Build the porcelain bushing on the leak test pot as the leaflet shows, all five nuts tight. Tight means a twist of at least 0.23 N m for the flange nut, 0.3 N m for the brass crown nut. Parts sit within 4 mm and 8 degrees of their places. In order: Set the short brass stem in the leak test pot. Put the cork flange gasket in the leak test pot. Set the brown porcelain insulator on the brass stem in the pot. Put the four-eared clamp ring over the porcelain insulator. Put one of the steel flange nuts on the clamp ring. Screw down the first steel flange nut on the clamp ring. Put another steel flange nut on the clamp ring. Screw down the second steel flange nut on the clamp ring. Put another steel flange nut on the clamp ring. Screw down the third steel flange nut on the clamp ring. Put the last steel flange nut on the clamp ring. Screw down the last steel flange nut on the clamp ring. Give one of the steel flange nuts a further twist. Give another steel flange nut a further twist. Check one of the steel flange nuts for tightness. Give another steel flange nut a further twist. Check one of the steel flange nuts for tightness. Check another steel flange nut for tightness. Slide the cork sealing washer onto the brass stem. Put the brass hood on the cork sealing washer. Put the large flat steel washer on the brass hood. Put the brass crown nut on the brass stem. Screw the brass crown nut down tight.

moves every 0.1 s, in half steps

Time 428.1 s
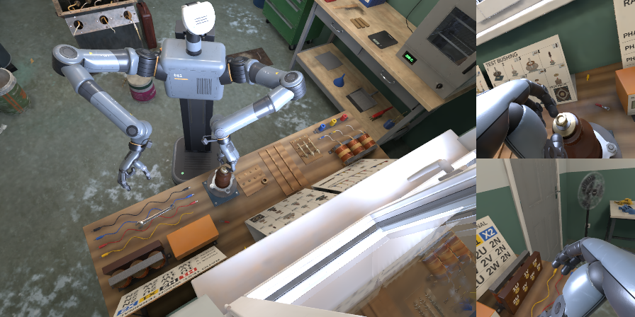C562 R429754348535577447416500445071t517502624i528591625m506591624r487540566e368679431 L520768378486598484420499561012t517473608i526432610m506456575r487460566e579678428

L471500489i500504498
L473500496
L502500477i499505499
L531500456
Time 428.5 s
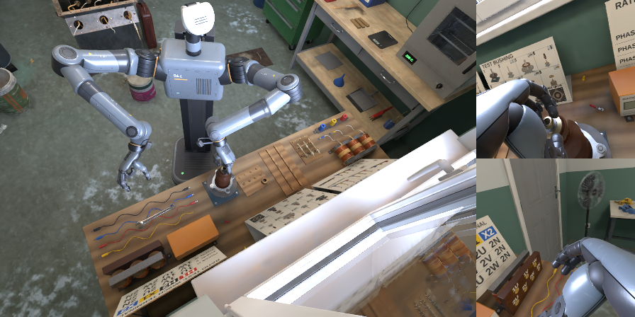C562 R428755347535577447416500445071t517502624i528591625m506591624r487540566e368679432 L517768374486598484421499561011t517473608i526435608m506456575r487460566e576679425

L532500476i500501500
L518502510i500498501
L516500523
L522500525500500500500
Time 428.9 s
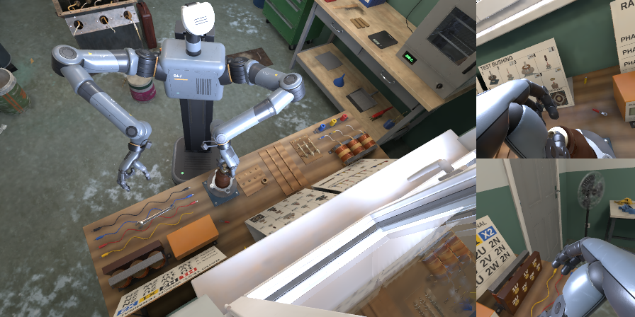C562 R428755347535577447416500445071t517502624i528591625m506591624r487540566e368679432 L521768372486598484421498561012t520474608i526435609m506456575r487460566e579679428

L532502517t496499499
L535502510
R508498498 L506502523t497497498
L471502538e481490485
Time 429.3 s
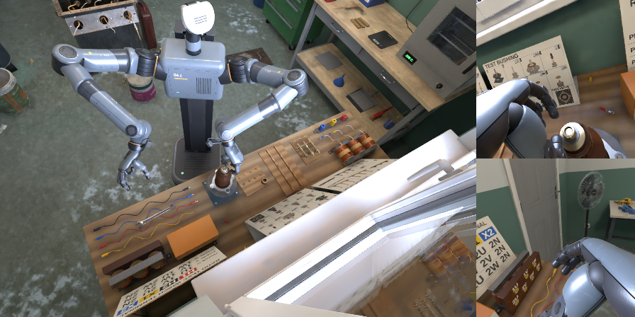C562 R429754348535577447416500445071t517502624i528591625m506591624r487540566e368679432 L525768377486598484421498561012t516473608i526435609m506456575r487460566e583680432

R497502498 L464502521t501499500
L477500491
L483498479
R500500500 L474498477
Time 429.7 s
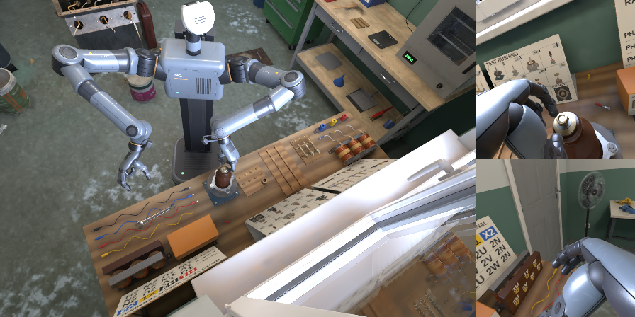C562 R429754348535577447417500445071t517502624i528591625m506591624r487540566e368679431 L520768378486598484420498560012t517473608i526431610m506456575r487460566e579679428

R497502498 L470500487
L471502492i500504498
L500502476
L532500457i500504498
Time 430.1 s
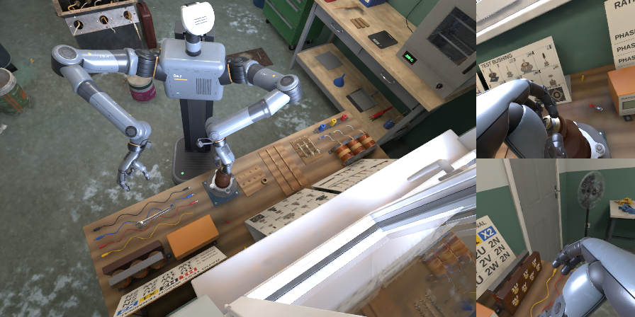C562 R427755347535577447416500445071t517502624i528591625m506591624r487540566e368679432 L516768374486598485421498561011t517473608i526435608m506456575r487460566e576679425

R506498502 L538498477i500501500
R508498498 L522500510i500499501
L516502523t499500500
R500500500 L522502525
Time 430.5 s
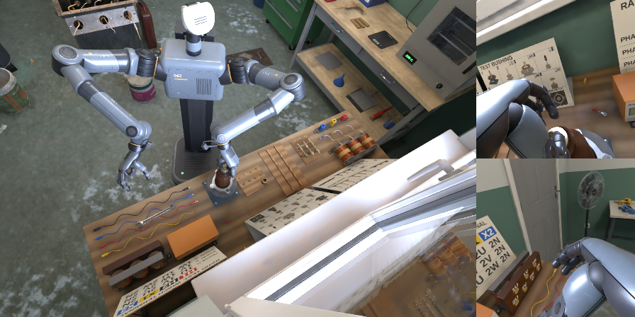C562 R428755347535577447416500445071t517502624i528591625m506591624r487540566e368679432 L521768372485598484421498561012t520474608i526435609m506456575r487460566e580679428

L532502517
L535502509t495498498
L507504525t497497498
L473504539
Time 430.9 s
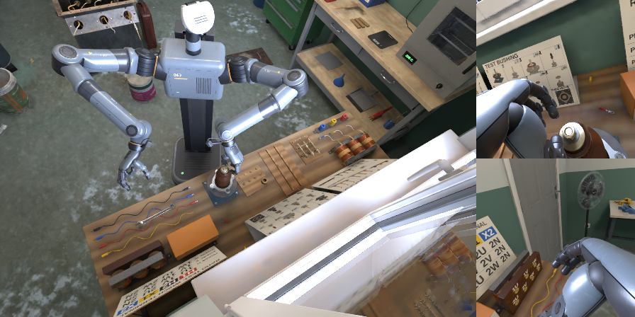C562 R429754348535577447416500445071t517502624i528591625m506591624r487540566e368679431 L525768377486598484421498561011t516473608i526434609m506456575r487460566e583680432

R495502497 L464500521t501499500e476490478
L477498491t502500500
R493500503 L482498480
L474500477t501501500
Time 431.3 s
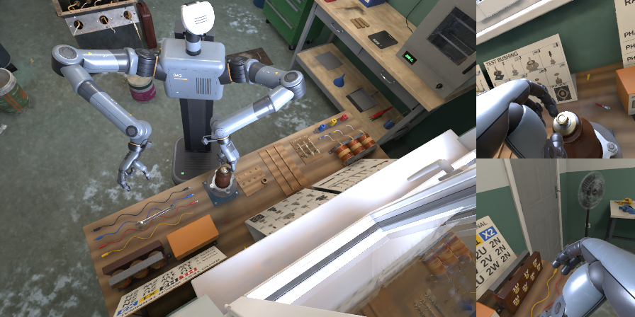C562 R428754348535577447417500445071t517502624i528591625m506591624r487540566e368679431 L520768378486598484420498560012t517472607i526431610m506456575r487460566e579679428

R498500499 L470500487500502500500i500504498
L473500493i500505498
L500500476
L533500457i500504499
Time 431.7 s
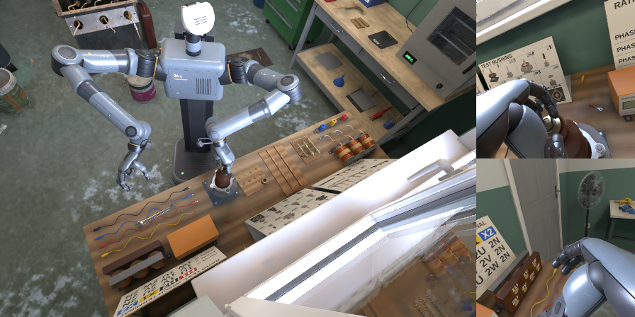C562 R427755347535577447416500445071t517502624i528591625m506591624r487540566e368679432 L516768374486598484421499561011t517473607i526435608m506456575r487460566e576679425

R506498502 L536500476i500500501
L520502509i500499501
L516502523
R500500500 L522502525t497499500i500499500
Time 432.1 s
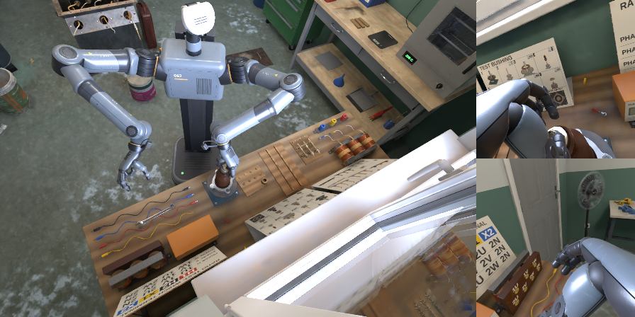C562 R428755347535577447416500445071t517502624i528591625m506591624r487540566e368679432 L521768372485598484421498562012t521474608i526435609m506456575r487460566e579679428

L532502517
R506498502 L535502509t495497499
L507502525
L473504539
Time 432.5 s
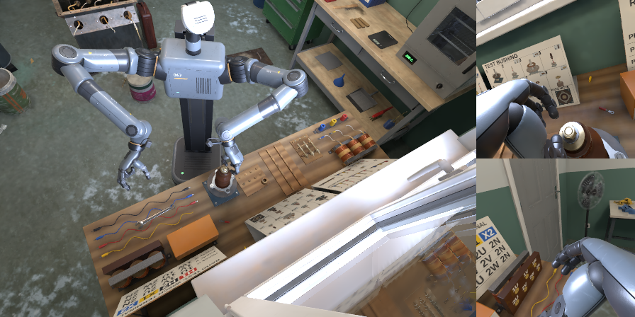C562 R429754348535577447416500445071t517502624i528591625m506591624r487540566e368679431 L525768377486598484421498561011t516473608i526435609m506456575r487460566e583680432

R497502498 L464502521t501500500
L475498490
R494500501 L483498479
R499500502 L474498477e476494478
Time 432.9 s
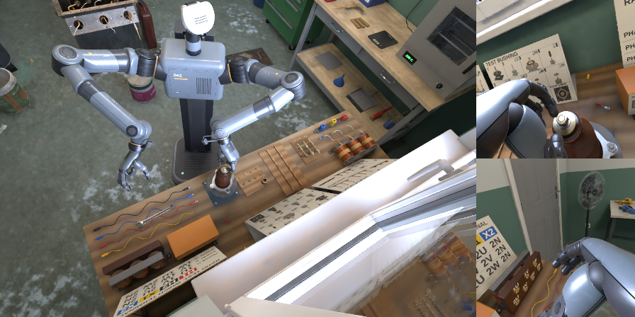C562 R429754348535577447417500445071t517502624i528591625m506591624r487540566e368679431 L520768378486598484420499561013t517473608i526431610m506456575r487460566e580680428

L470500487
L471500492i500504499
L500502476
R499498502 L532500457i500504499
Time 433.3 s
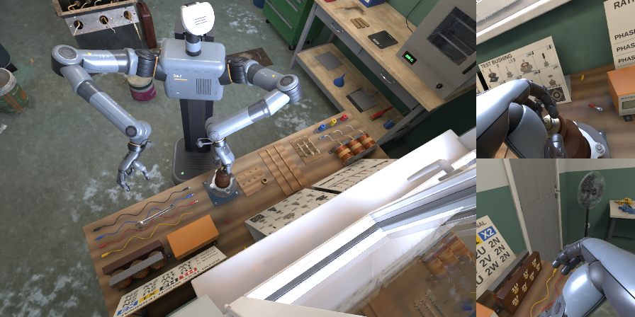C562 R427755348535577447416500445071t517502624i528591625m506591624r487540566e368679432 L516769374486598484421499561011t517473608i526435609m506456575r487460566e576679424

R506498499 L536500476i500501500
L522502510i500499500
L515500525
R499500502 L522502525
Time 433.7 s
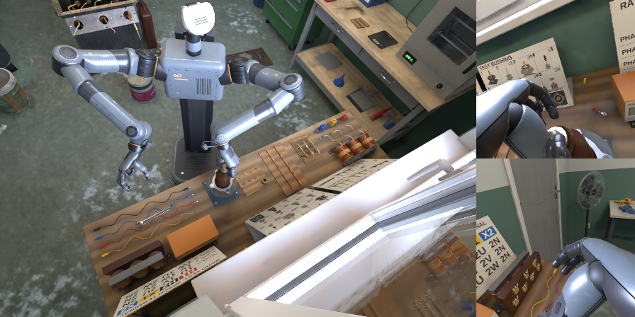C562 R428755347535577447416500445071t517502624i528591625m506591624r487540566e368679432 L521768372485598484421498562012t521474609i526435609m506456575r487460566e579680428

L532502517t496498499
L534502507t496497498
L508502503t497497498
L476502500t499496498
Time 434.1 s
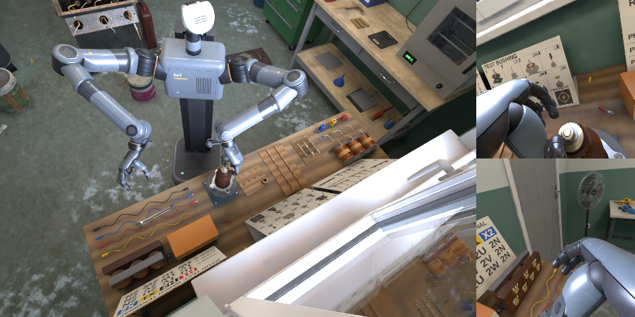C562 R429754348535577446416500445071t517502624i528591625m506591624r487540566e368679431 L525768375486598484421499561011t516473608i526435609m506456575r487460566e582680431

R495502497 L466502500t501499500
Lt502501501
R493500503 L490498500t503502501
hold
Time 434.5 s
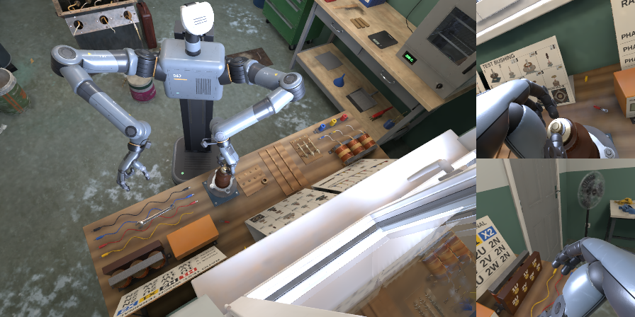C562 R428755347535577447416500445071t517502624i528591625m506591624r487540566e368679432 L520768375486598484421499561011t517472608i526435609m506456575r487460566e580680428

L504500505
L501502523
R501500498 L497500539
L495500521e499492502
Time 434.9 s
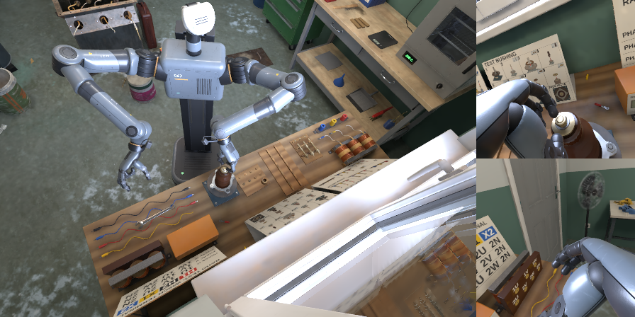C562 R428755347535577447416500445071t517502624i528591625m506591624r487540566e368679432 L521769379486598484421499561013t517473608i526431610m506456575r487460566e580679429

L493500493
R499500502 L483500479i500504499
L476500478i500505499
L469500488
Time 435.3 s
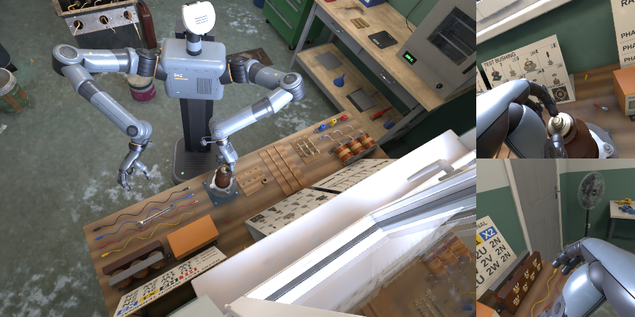C562 R429754348535577447416500445071t517502624i528591625m506591624r487540566e368679431 L519769377486598484421498561013t517473607i526431610m506456575r487460566e578679426

L472500495i500506498
L499500477
L530500457
L533500477i500499500
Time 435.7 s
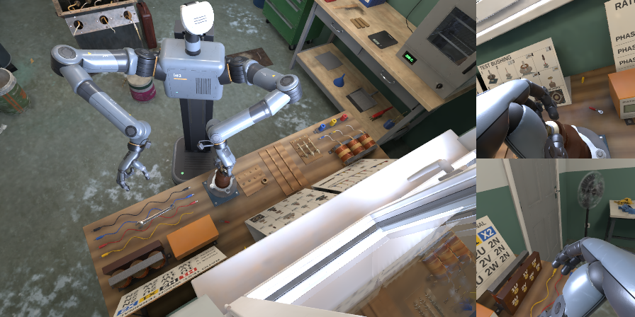C562 R428754348535577447416500445071t517502624i528591625m506591624r487540566e368679432 L518769371486598484421499561010t517473608i525437608m506456575r487460566e577680425

L520502509i500498501
L513500524i500498501
L520500524i500498501
L529502515t497499499
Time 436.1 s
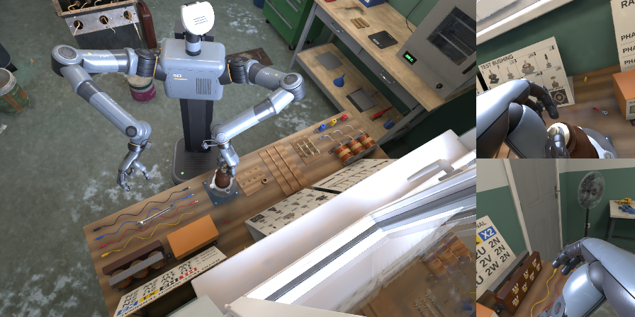C562 R428755347535577447416500445071t517502624i528591625m506591624r487540566e368679432 L522769374486598484421498561012t519474608i526435609m506456575r487460566e580680428

L530502509
L505502525t497498499
L474502541
L466500520t500499500
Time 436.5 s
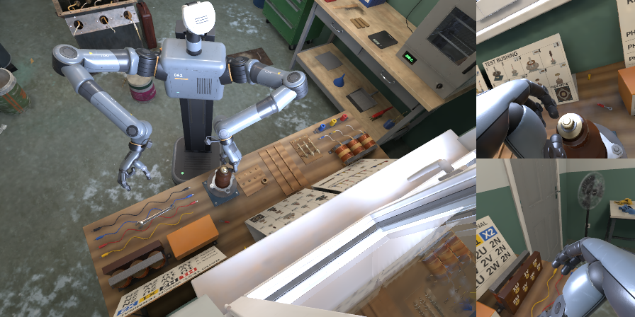C562 R429754348535577447416500445071t517502624i528591625m506591624r487540566e368679431 L523769380486598484421498561011t516473607i526434609m506456575r487460566e581680430

L478498490t501500500
L482498477e481496485
R499500502 L476500478i500503499e476496478
L468500487i500505498e476500476
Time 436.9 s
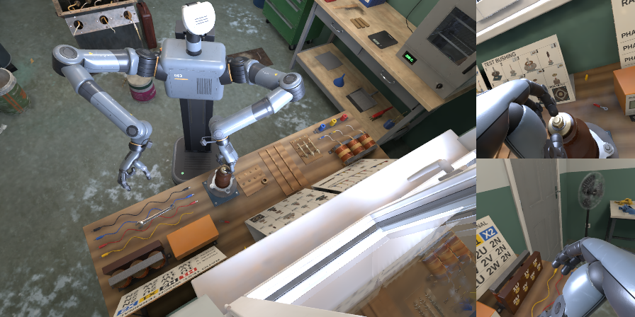C562 R429754348535577447417500445071t517502624i528591625m506591624r487540566e368679432 L519769377486598484420499561013t517473607i526431610m506456575r487460566e578679426

L469500493e479500481
L500502476i500505498e498502496
R499498502 L532500457i500504499
R504498501 L535500478i500500501
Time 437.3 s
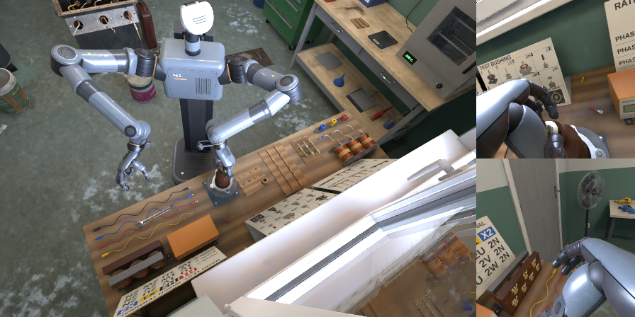C562 R427755348535577447416500445071t517502624i528591625m506591624r487540566e368679432 L518769371486598484421499561010t517473607i526436608m506456575r487460566e577680425

L521500512i500498501
L515500525
R499500502 L522500525
L531502519
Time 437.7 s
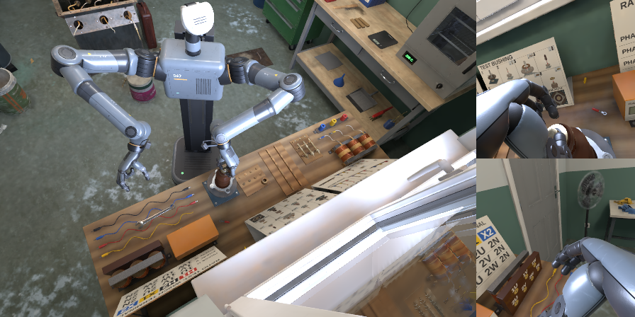C562 R427755347535577447416500445071t517502624i528591625m506591624r487540566e368679432 L521769373486598484421499562012t522474608i526434609m506456575r487460566e580679428

R507496505 L535502517
L515502537t491497498
R512496504 L490504556t488496497
R511496502 L481500528499500502500t494497498
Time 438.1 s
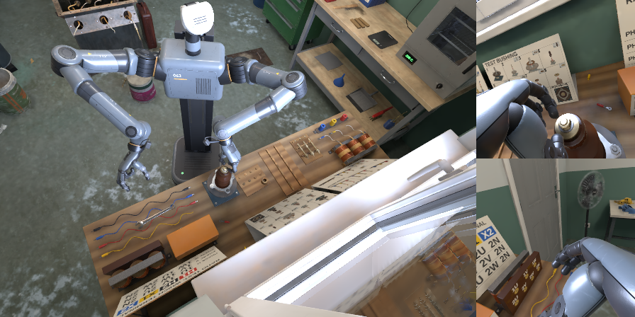C562 R429755347535577447417500445071t517502624i528591625m506591624r487540566e368679431 L522769380486598484421498561011t516473607i526434609m506456575r487460566e581679430

R497500500 L482500490t501500500
R490502498 L478500472
R491502499 L470500477
R494500501 L461498482499504502500
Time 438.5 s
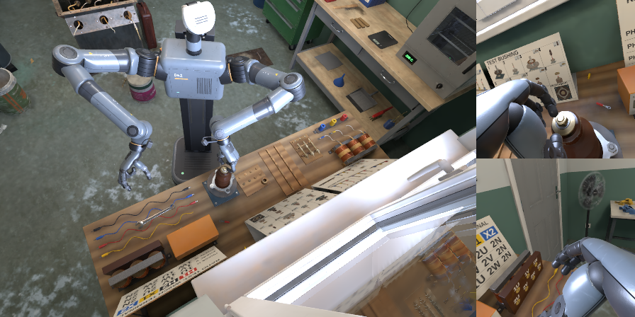C562 R429754348535577447417500445071t517502624i528591625m506591624r487540566e368679431 L521769378487598485419498559013t517473607i526431609m506456575r487460566e579680427

L457498484i500504500
R486506492 L476498478
R483508493501502498500 L511506488i499508498e515496518
R497500500 L526502498i499506498
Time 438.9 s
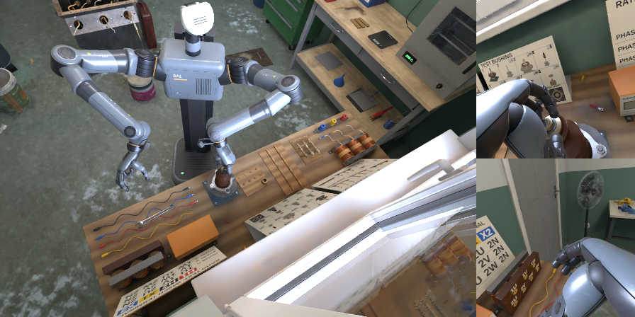C562 R426755347535577447416501446071t517502624i528591625m506591624r487540566e367679432 L517769374486598485421498561011t517473607i526435609m506456575r487460566e577679426

R515494506499498502500 L524498507i500501499
R518494502 L517498507i500498500
R507500497 L506500502500498500500i500498501
hold
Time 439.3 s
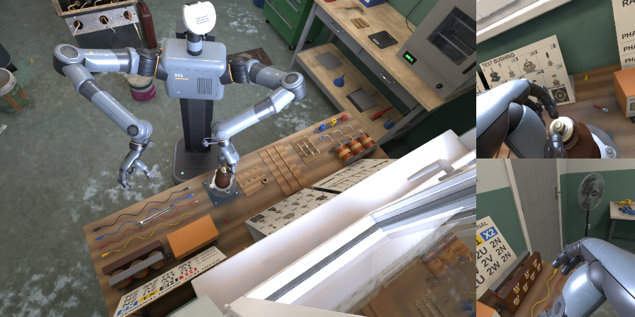C562 R429754348535577447417499445071t517502624i528591625m506591624r487540566e368679431 L521769376485598484421498561011t517473607i526435609m506456575r487460566e579679428

hold
R496500502 L496498499
L499498502500502500500
R502498504 L502500501500496500500
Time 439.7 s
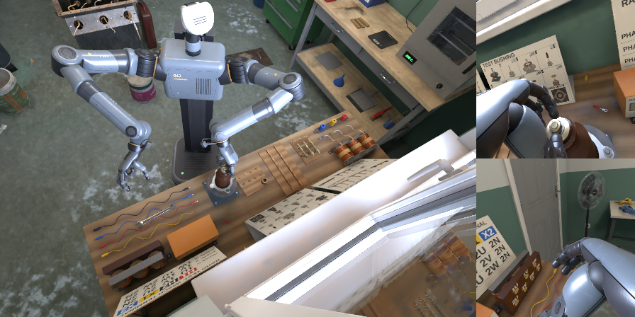C562 R428754348535577447417500445071t517502624i528591625m506591624r487540566e368679432 L520769375486598484421498561011t517473607i526435609m506456575r487460566e579679427

L501500498500484500500
L497500498500474500500
L496500499501468498500
L499500502501464498500
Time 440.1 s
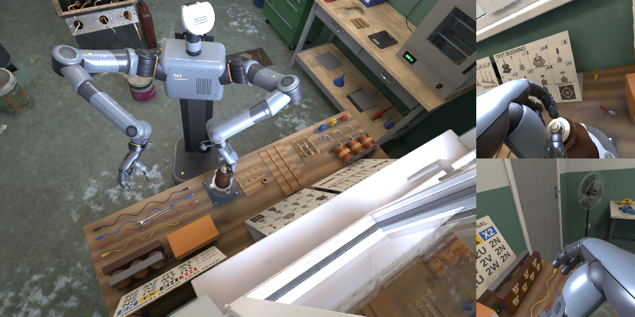C562 R428755347535577447417500445071t517502624i528591625m506591624r487540566e368679432 L520769375489598482411498546011t517473607i526435609m506456575r487460566e575680424

L502500501502462501500
L500500500502462501500
L500500500501462498500
L498500499501462498500
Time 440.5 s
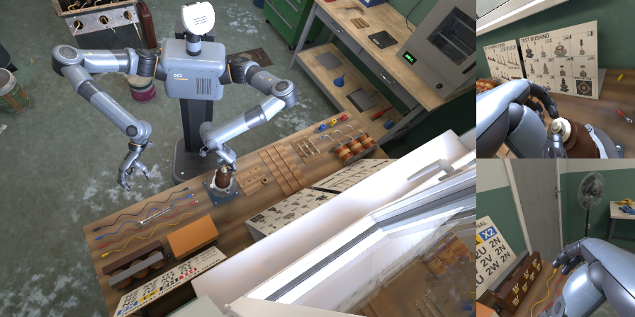C562 R428754348535577447417500445071t517502624i528591625m506591624r487540566e368679432 L520769375494598481402498519011t517473607i526435609m506456575r487460566e570682418

L498500499501462498500
L498498499501462498500
L500498500500462500500
L500500500500466500500e482506487
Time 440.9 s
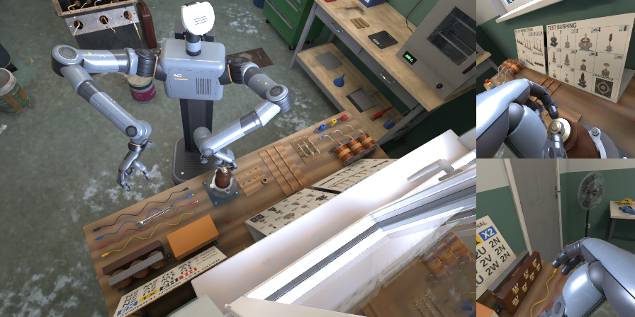C562 R428755348535577447417500445071t517502624i528591625m506591624r487540566e368679432 L520768375501598481401499490011t517473607i526435609m506456575r487460566e566685414

L499500502500472500500
L500500500500480500500
L500500500
hold
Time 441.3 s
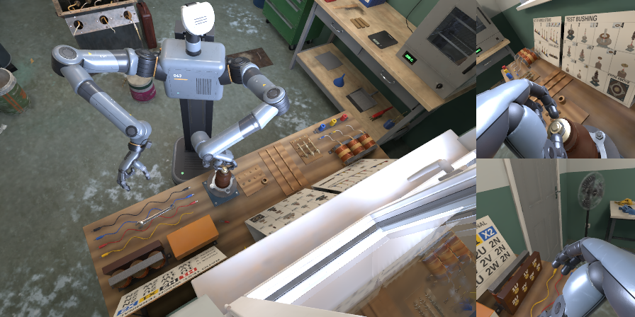C562 R428755348535577447417500445071t517502624i528591625m506591624r487540566e368679432 L520769375503598481403499475011t517473607i526435609m506456575r487460566e563685413

hold
hold
hold
hold
hold
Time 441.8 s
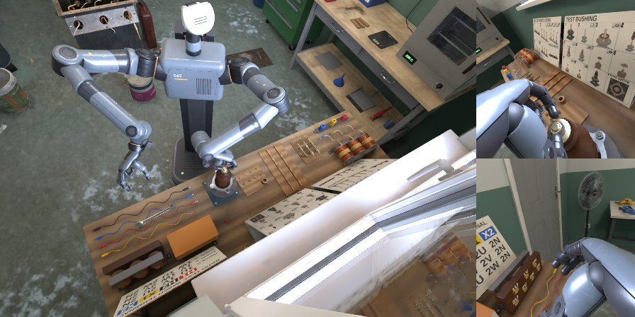C562 R428755348535577447417500445071t517502624i528591625m506591624r487540566e368679432 L520769375503598481403498475011t517473607i526435609m506456575r487460566e564685413

L502502501501498498500
L502502504t501498501i500503500
L500502503t500495501i499505500
Lt500496500i499505500
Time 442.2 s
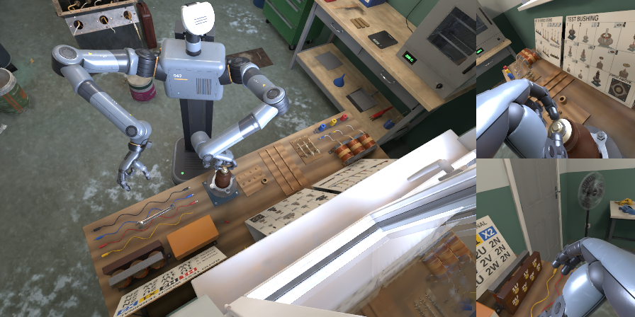C562 R428755348535577447417500445071t517502624i528591625m506591624r487540566e368679432 L520769376504598481403499474007t517470608i525438609m506456575r487460566e563686413

Lt500497500i499505500
Lt500503500i499505500
Lt500502499i500501499
Lt501493496i499507495m500500498r500500499
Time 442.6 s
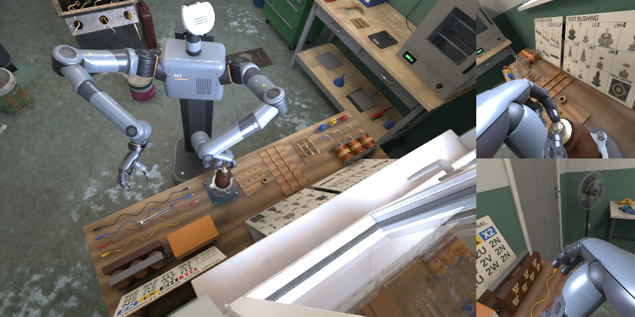C562 R428754348535577447417500445071t517502624i528591625m506591624r487540566e368679432 L521769376504598481403499474006t517471608i525441609m506456575r487460566e563686413

Lt502485493i499513491m500500497r500500497
Lt501490496i499509495
Li499510495m500500497r500500497
Lt502490496i499511494m500500497r500500497
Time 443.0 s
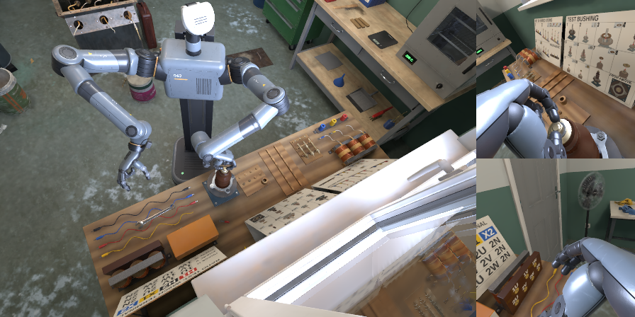C562 R428755348535577447417500445071t517502624i528591625m506591624r487540566e368679432 L521769376504598481403499474004t517469607i525442609m506456571r487459563e563686413

Lt502489496i499512494m500500497
Lt502488495i499513493m500500497r500500497
L500502500500502500500t502486494i499514492m500500497
L500502500500514500500t503484492i499516490m500500497r500499497
